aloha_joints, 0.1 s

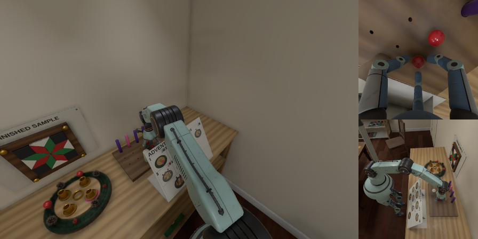R joints 16 61 59 2 55 71, 629 -184 66, 1 0 -100, 4 -100 0, 44, tips 0 -30 147, 26 15 146, -26 15 147. Torso joints 315. Base. Camera 30 148 782, 56 -57 -60, -71 -70 0
[0.279, 1.071, 1.025, 0.027, 0.961, 1.242, 0.31, 0.000, -0.030, 0.147, 0.026, 0.015, 0.146, -0.026, 0.015, 0.147, 0.315, 0.000, 0.000, 0.000]

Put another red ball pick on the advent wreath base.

[0.278, 1.090, 1.023, 0.027, 0.942, 1.242, 0.31, 0.000, -0.030, 0.147, 0.026, 0.015, 0.147, -0.027, 0.015, 0.147, 0.315, 0.000, 0.000, 0.000]
